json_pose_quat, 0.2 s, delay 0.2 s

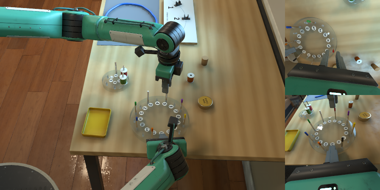R 690 -3 35, 2 79 -61, 100 -2 0, 0. L 724 163 92, 1 0 -100, 43 90 0, 22. Camera 575 -606 918, 6 67 -74, 100 -9 0
{"right": {"position": [0.690, -0.003, 0.035], "rotation": [0.309, -0.640, -0.628, -0.316], "gripper": 0.000}, "left": {"position": [0.724, 0.163, 0.092], "rotation": [0.005, 0.220, 0.975, 0.001], "gripper": 0.022}}

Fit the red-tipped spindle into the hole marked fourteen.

{"right": {"position": [0.690, -0.003, 0.029], "rotation": [0.306, -0.643, -0.629, -0.311]}, "left": {"position": [0.725, 0.165, 0.072]}}
